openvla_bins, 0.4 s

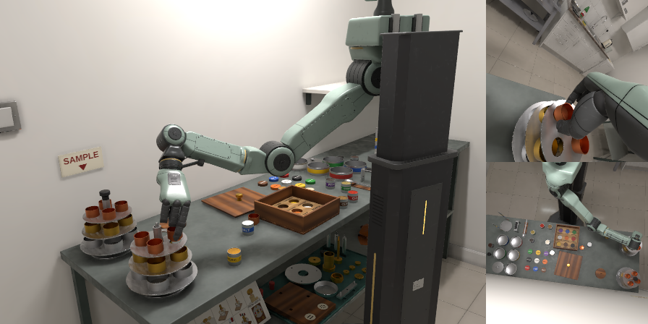R -188 188 1118, -16 96 22, 32 26 -91, 21, tips 19 28 148, 20 83 150, 8 54 76, -13 51 68. Camera 657, -4 -96 -28

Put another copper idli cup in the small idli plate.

128 136 130 127 128 127 14 128 128 128 128 128 128 128 128 128 128 128 128
